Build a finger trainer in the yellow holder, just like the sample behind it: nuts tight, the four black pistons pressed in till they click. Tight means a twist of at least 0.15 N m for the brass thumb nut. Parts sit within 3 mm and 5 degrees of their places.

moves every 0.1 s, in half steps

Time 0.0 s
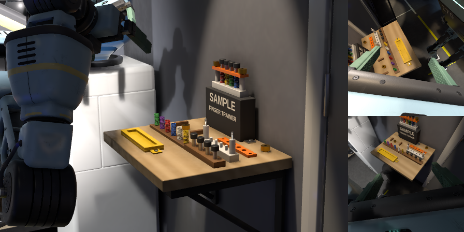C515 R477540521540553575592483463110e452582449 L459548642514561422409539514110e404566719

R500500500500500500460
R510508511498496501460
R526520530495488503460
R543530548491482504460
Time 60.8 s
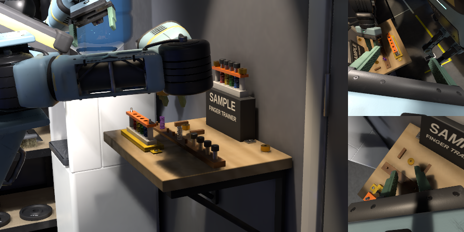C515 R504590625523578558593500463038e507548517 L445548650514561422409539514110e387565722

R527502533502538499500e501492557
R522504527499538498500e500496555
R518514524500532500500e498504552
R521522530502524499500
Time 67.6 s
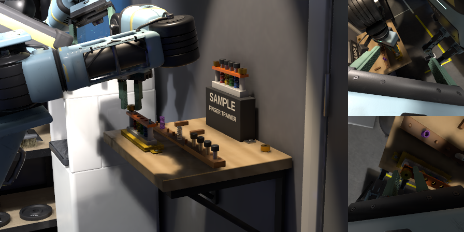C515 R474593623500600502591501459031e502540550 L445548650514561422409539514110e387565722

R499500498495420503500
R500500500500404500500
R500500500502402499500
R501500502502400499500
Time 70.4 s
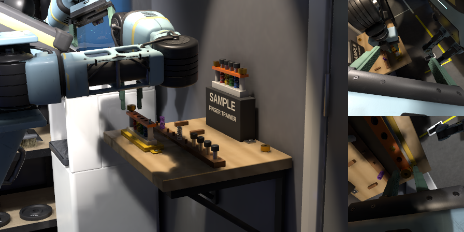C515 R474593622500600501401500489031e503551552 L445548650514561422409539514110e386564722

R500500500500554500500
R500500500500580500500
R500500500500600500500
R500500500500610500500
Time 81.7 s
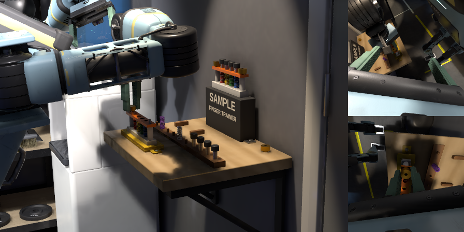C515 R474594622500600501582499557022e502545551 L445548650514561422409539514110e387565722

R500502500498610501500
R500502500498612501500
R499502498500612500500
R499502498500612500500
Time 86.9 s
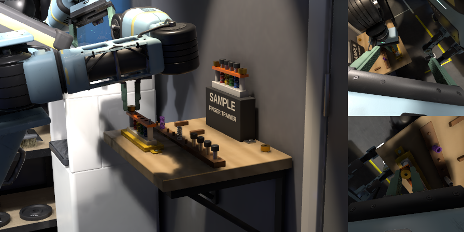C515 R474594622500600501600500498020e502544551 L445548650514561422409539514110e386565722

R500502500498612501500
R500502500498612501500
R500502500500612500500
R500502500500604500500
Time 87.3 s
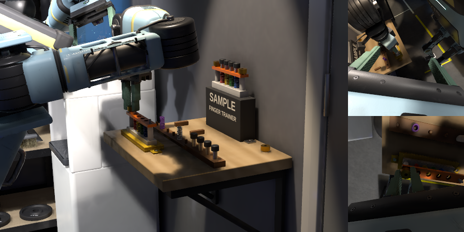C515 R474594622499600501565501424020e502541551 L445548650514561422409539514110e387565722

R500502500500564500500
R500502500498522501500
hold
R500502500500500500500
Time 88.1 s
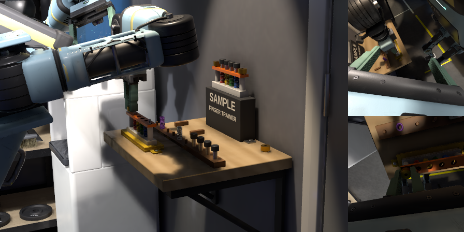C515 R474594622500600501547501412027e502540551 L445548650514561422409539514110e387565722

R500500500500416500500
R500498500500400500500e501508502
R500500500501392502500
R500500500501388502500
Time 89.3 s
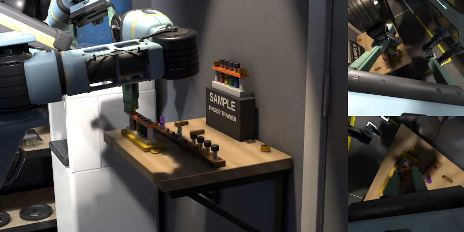C515 R474594622500600501526499596028e503547552 L445548650514561422409539514110e386565722

R500500500500388500500
R500500500500388500500
R501500502500390500500
R501500502500390500500
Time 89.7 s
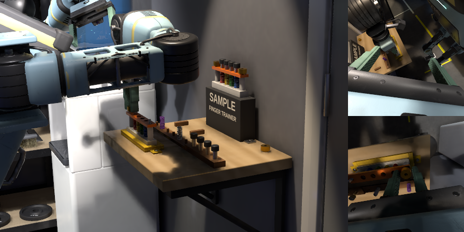C515 R474594622500600501446499584028e503549552 L445548650514561422409539514110e386565722

R500500500500388500500
R500500500500388500500
R500500500500390500500
R498500501500402500486e500496500
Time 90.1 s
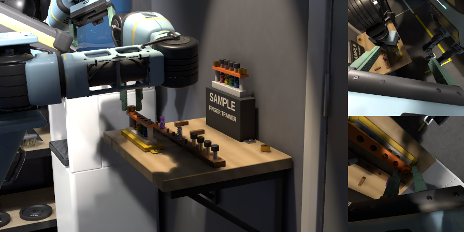C515 R474594622500600501401500517028e503551552 L445548650514561422409539514110e386565722

R500500500500460500500
R500500500500530500500
R500500500500578500500
R500500500500600500500
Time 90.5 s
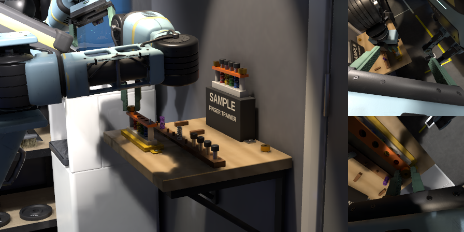C515 R474594622500600501403500524022e503550552 L445548650514561422409539514110e386565722

R500500500498610501490
R500500500498612501500
R499500498500612500500
R499500498500610500500
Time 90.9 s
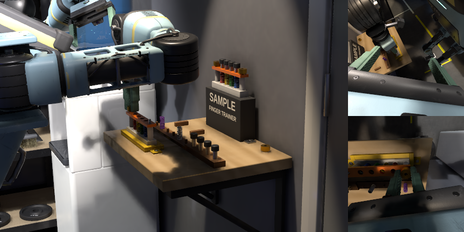C515 R474594622500600501453499588022e503549552 L445548650514561422409539514110e386565722

R500500500498610501500
R500500500498612501500e498484501
R500500500500612500500
R500500500499610498500
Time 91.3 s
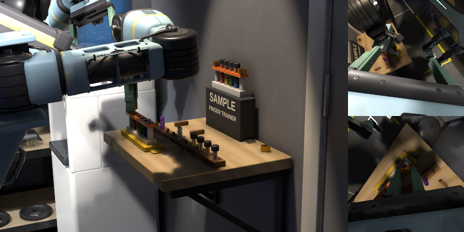C515 R474594622500600501534499594022e503547551 L445548650514561422409539514110e386565722

R500500500497610499500
R500500500500612500500
R500500500500612500500
R500500500500612500500
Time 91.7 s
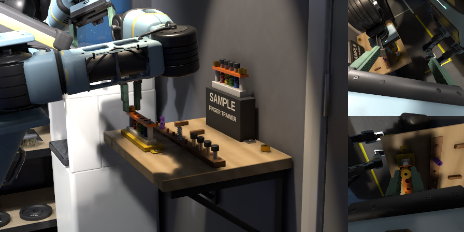C515 R474594622500600501592500538022e503545551 L445548650514561422409539514110e386565722

R500500500499612498500
R500500500499610498500
R500500500500610500500e497480499
R500500500500612500500
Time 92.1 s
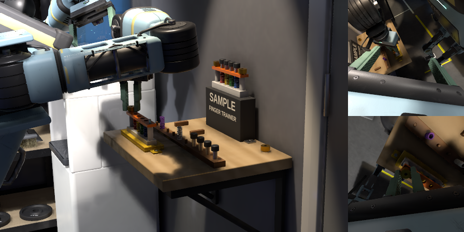C515 R474594622500600501591501458022e502542551 L445548650514561422409539514110e386565722

R500500500498612501500
R500502500498604501500
R500502500500564500500
R500500500500522500500
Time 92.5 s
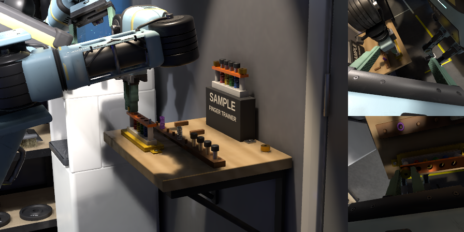C515 R474594622499600501543501409022e502540551 L445548650514561422409539514110e386564722

R500500500500504500500
hold
hold
R500500500500474500510
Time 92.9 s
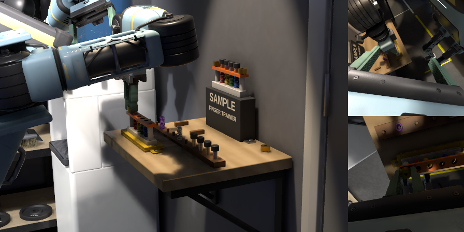C515 R474594622499600501541501409022e502540551 L445548650514561422409539514110e386564722

R500500500500444500506
R500500500500416500500
R500500500500398500500
R500500500501392502500
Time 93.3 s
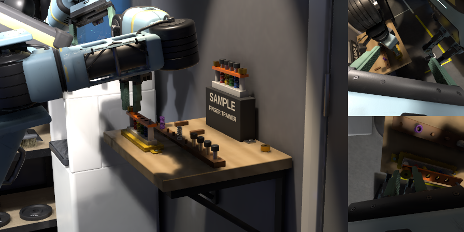C515 R474594622500600501584500446028e502542551 L445548650514561422409539514110e386564722

R500500500501390502500
R500500500500388500500
R500500500502388499500e499502503
R500500500500390500500
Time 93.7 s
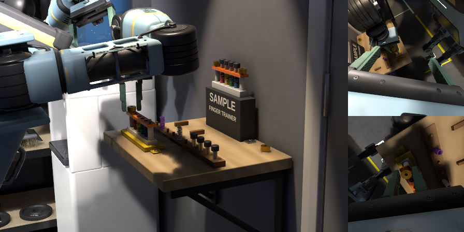C515 R474594622500600501597500526028e502545551 L445548650514561422409539514110e386564722

R500500500500390500500
R500500500501388502500
R500500500501388502500
R500500500500390500500
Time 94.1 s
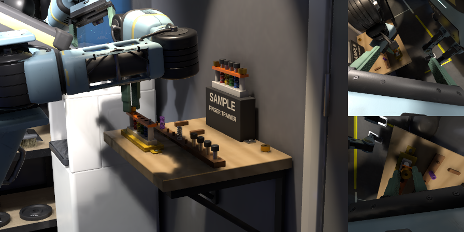C515 R474594622500600501545500589028e503547552 L445548650514561422409539514110e386564722

R500500500502390499500
R500500500500388500500
R500500500500388500500
R501500502500390500500
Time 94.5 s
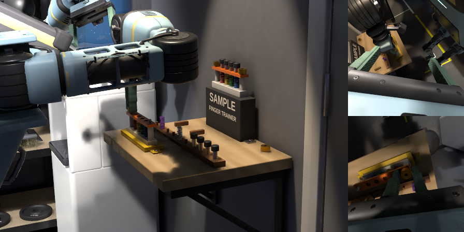C515 R474594622500600501464499593028e503549552 L445548650514561422409539514110e386564722

R500500500500390500500
R500500500500388500500
R500500500501388502500
R500500500501390502500
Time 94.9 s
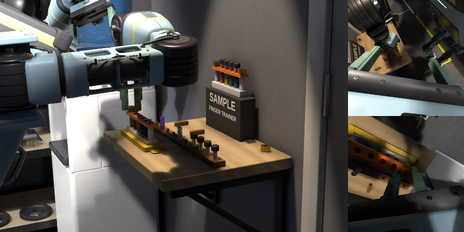C515 R474594622500600501407499536028e503551552 L445548650514561422409539514110e386564722

R500500500500402500486e502500499
R500500500500462500500
R500500500500530500500
R500500500499576498500
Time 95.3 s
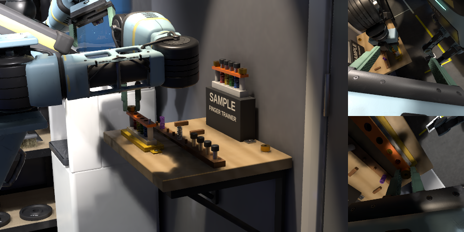C515 R474594622499600501400499508021e503551552 L445548650514561422409539514110e387565722

R500500500499600498500
R500500500500610500500
R500500500500612500490
R500500500500612500500
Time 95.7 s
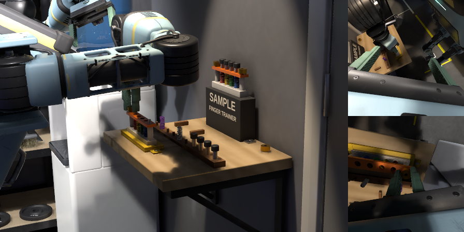C515 R474594622500600501428499569021e503550552 L445548650514561422409539514110e387565722

R500500500500612500500e499486498
R500500500500610500500
R500500500500610500500
R500500500498612501500
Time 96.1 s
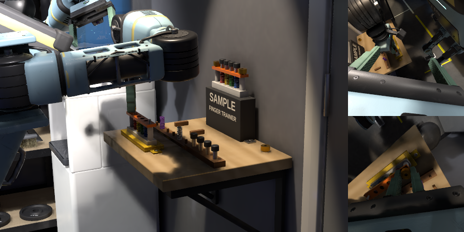C515 R474594622500600501513499599021e503548552 L445548650514561422409539514110e387565722

R500500500498612501500
R500500500499612498500
R499500498499610498500
R500500500500610500500
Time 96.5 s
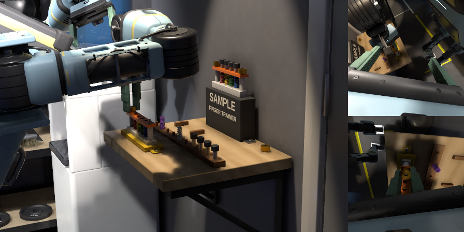C515 R474594622500600501582499557020e503546552 L445548650514561422409539514110e387565722

R500500500498612501500e499486498
R500500500498612501500
R500500500500610500500
R500500500499610498500
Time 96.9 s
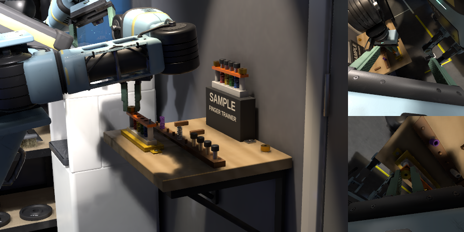C515 R474594622499600501597501477020e502544551 L445548650514561422409539514110e387565722

R500500500500612500500
R500500500500612500500e497482499
R499500498498604501500
R499500498498566501500
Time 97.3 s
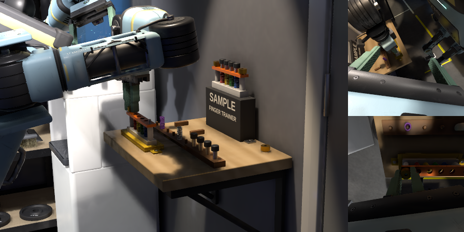C515 R474594622500600501551501414021e502540551 L445548650514561422409539514110e386564722

R500500500498526501500
R500500500500508500500
hold
hold
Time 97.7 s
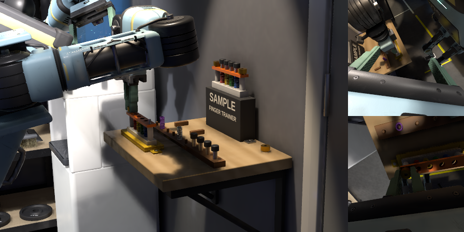C515 R474594622499600501542501409021e502540551 L445548650514561422409539514110e386565722

R500500500500502500513
hold
hold
hold
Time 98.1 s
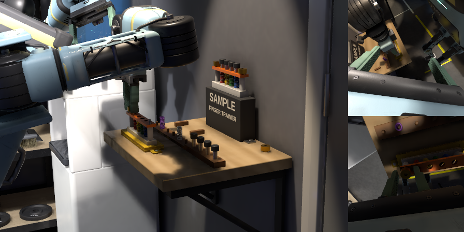C515 R474594622499600501541501409034e502540551 L445548650514561422409539514110e386565722

R502496499
R511476495
R523458489501500497504
R553468477506496490500
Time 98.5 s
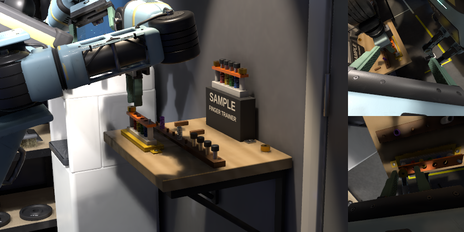C515 R478588620501600502541501409038e502538549 L445548650514561422409539514110e386565722

R579490466512494483500
R595504458513494480500
R601506456512492479500
R601504456512492479500
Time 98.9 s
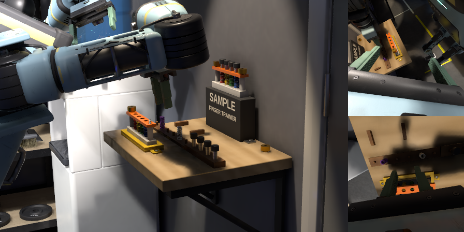C515 R499589611516598511547503412038e506538533 L445548650514561422409539514110e386565722

R602504457512494479500
R601504456513494480500
R601504456513494480500e496508424
R599504457512494479500
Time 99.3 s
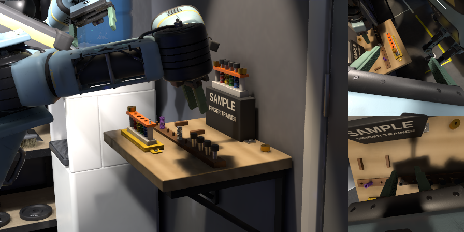C515 R521590601530593521551503414038e506541515 L445548650514561422409539514110e386565722

R600502458512494479500
R600502458513492480500
R601504456513492480500
R599502457512494479500
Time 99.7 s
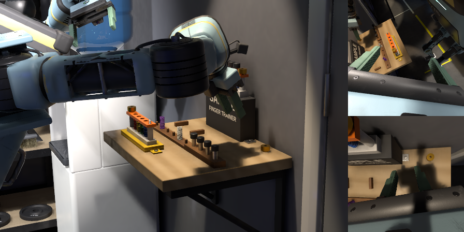C515 R543590591542585531556502417038e504545501 L445548650514561422409539514110e387565722

R596504460513494480500
R581520465512494483500
R560538473509496487500e491522473
R531548487
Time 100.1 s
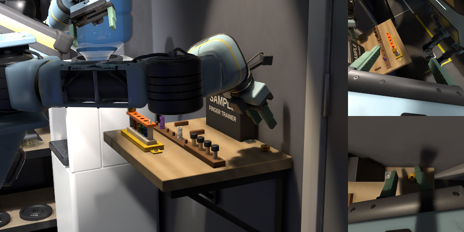C515 R558596584550577538559501419038e502551493 L445548650514561422409539514110e387565722

R510546497
R498532501
R498512501
hold
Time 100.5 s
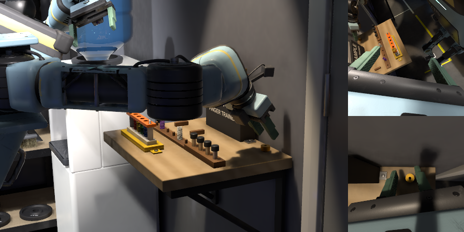C515 R559601584551577539559501420038e502554492 L445548650514561422409539514110e387565722

R500502500
hold
hold
R497520495
R497538490
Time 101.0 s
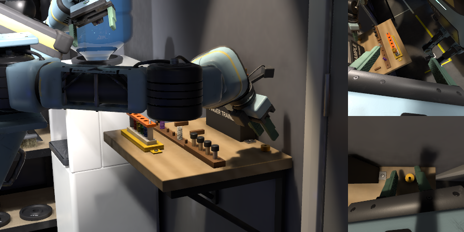C515 R558603584551577539559501419038e502555492 L445548650514561422409539514110e387565722

R498538492
R499528498
R500516500
hold
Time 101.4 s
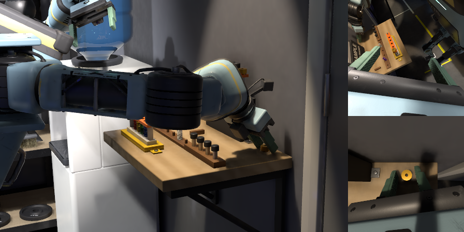C515 R558609583551577538559501420038e502558492 L445548650514561422409539514110e387565722

hold
R500502500500500500462
hold
hold
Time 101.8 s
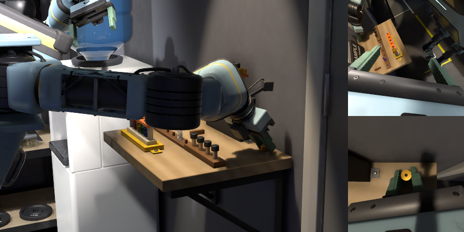C515 R558609582551577538559501419022e502558491 L445548650514561422409539514110e387565722

hold
R498498501
R492478502
R480458501500498500500
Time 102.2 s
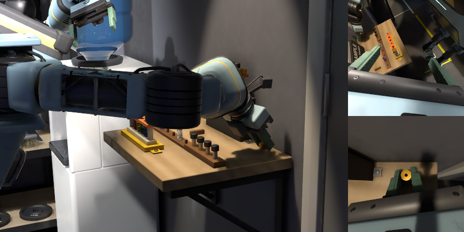C515 R557606583551577539559501420022e502557491 L445548650514561422409539514110e387565722

R463458502500488500500e492476484
R449472505500476500500
R432480506500468500500
R419484506500466500500
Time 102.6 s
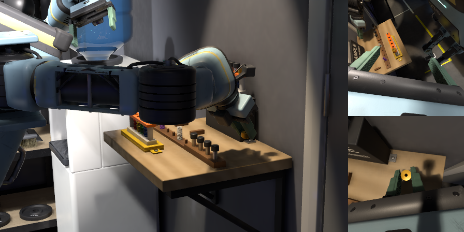C515 R544600584543577547573501432022e499554486 L445548650514561422409539514110e386564722

R414480506500466500500
R411482505500466500500
R411482505501466502500e485486474
R413482504501466502500
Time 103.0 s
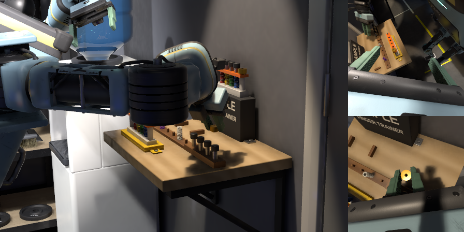C515 R525596585530577556588501452022e496552480 L445548650514561422409539514110e386565722

R413482504500466500500
R411480505500466500500
R411482505500466500500
R413482504500466500500
